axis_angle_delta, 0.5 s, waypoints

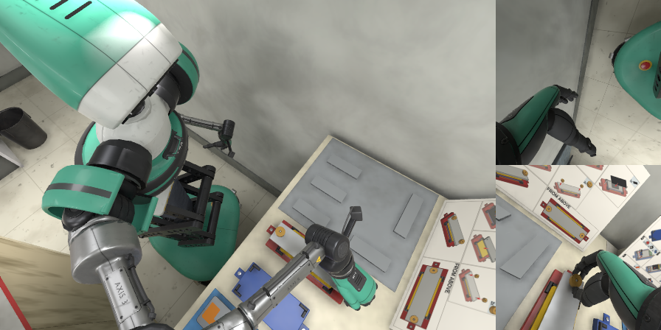R 598 -265 912, 0 -1 -100, 84 -54 0, 18, tips 10 32 123, 24 65 125, 6 63 124, -10 43 56, -22 42 51. L 96 308 605, -80 -2 -60, -51 -51 69, 96, tips 15 12 123, 21 -106 124, 4 -106 125, -13 -107 122, -28 -104 102. Base. Camera 385 -340 1574, -10 50 -86, 99 13 -4

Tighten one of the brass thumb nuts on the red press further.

right position: 0.3 0.3 0.3; rotation: 0.03 -0.03 1.00 7.7; gripper: 2.0; thumb: 0.0 -0.1 0.0; index: 0.0 0.1 0.0; middle: -0.1 0.2 0.0; ring: 0.0 0.0 0.0; little: 0.1 -0.1 0.1
left position: 0.0 0.0 0.0; rotation: -0.82 0.57 0.03 0.1
base: 0.0 0.0 0.0
